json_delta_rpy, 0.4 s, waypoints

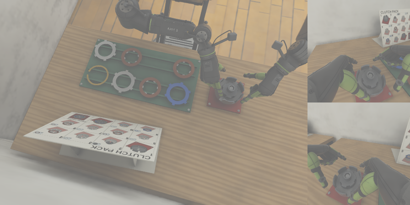R 487 253 100, -3 59 -81, 100 4 0, 70, tips 14 -13 123, 15 102 125, 6 44 74, -10 40 66, -21 39 60. L 492 345 103, 1 -56 -83, -100 -1 0, 72, tips 15 12 123, 15 -105 124, 6 -44 74, -10 -40 66, -22 -39 60. Base. Camera 873 87 881, -29 -11 -95, -25 97 -3

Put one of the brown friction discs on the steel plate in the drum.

{"right": {"position": {"x": -4.0, "y": -10.2, "z": -0.5}, "rotation": {"roll": -0.6, "pitch": 0.1, "yaw": -1.0}, "grip": 0.71, "thumb": {"thumb_x": 1.0, "thumb_y": 2.0, "thumb_z": 1.0}, "index": {"index_x": 0.0, "index_y": 2.0, "index_z": -1.0}, "middle": {"middle_x": 0.0, "middle_y": 0.0, "middle_z": -0.6}, "ring": {"ring_x": 0.0, "ring_y": -0.1, "ring_z": -0.4}, "little": {"little_x": 0.2, "little_y": 0.0, "little_z": 0.1}}, "left": {"position": {"x": -2.6, "y": -11.5, "z": 0.8}, "rotation": {"roll": -0.1, "pitch": 0.0, "yaw": -0.5}, "grip": 0.73, "thumb": {"thumb_x": 0.0, "thumb_y": -2.0, "thumb_z": 1.0}, "index": {"index_x": 0.0, "index_y": 2.0, "index_z": 1.0}, "middle": {"middle_x": 0.0, "middle_y": 0.0, "middle_z": 0.1}, "ring": {"ring_x": 0.0, "ring_y": 0.1, "ring_z": 0.0}, "little": {"little_x": 0.7, "little_y": 0.0, "little_z": -0.8}}}
